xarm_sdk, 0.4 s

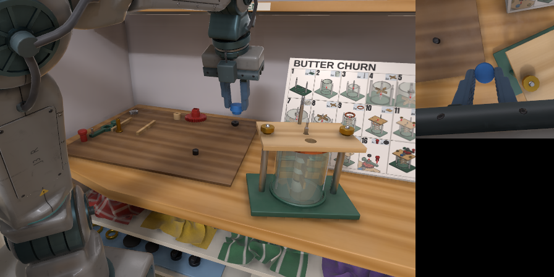R 323 -285 210, 33 -7 -94, -21 -98 0, 27. Base. Camera -259 -333 390, 89 17 -42, 19 -98 0
arm.set_servo_cartesian([323.5, -284.6, 209.7, 179.8, -19.9, -12.0])
arm.set_gripper_position(210)
base.move(0.0, 0.0, 0.0)

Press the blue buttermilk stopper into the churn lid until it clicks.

arm.set_servo_cartesian([276.9, -374.3, 227.1, 179.7, -19.6, -0.5])
arm.set_gripper_position(135)
